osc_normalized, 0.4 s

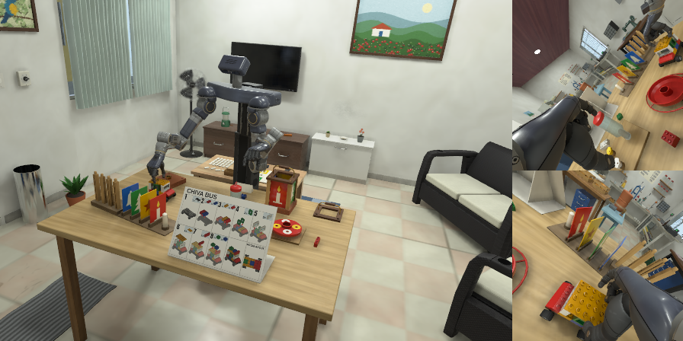R 601 -69 111, -4 7 -100, 96 28 -2, 45, tips 15 6 121, 15 88 122, 6 43 72, -10 41 61, -21 39 56. L 344 370 243, 46 14 -88, -87 28 -41, 54, tips 15 1 124, 15 -94 126, 6 -44 74, -10 -40 66, -22 -39 60. Base. Camera 1756 1389 906, -76 -53 -37, -59 80 6

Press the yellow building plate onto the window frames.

[-0.003, -0.001, 0.107, 0.000, 0.000, 0.000, 0.05, -0.006, 0.002, 0.007, 0.000, 0.000, 0.000, 0.000, 0.000, 0.000, 0.000, 0.005, 0.009, -0.002, 0.000, 0.010, 0.000, 0.000, 0.000, 0.000, 0.000, 0.000, -0.13, 0.000, 0.000, 0.000, 0.000, 0.000, 0.000, 0.000, 0.000, 0.000, 0.000, 0.000, 0.000, 0.000, 0.000, 0.000, 0.000, 0.000, 0.000]
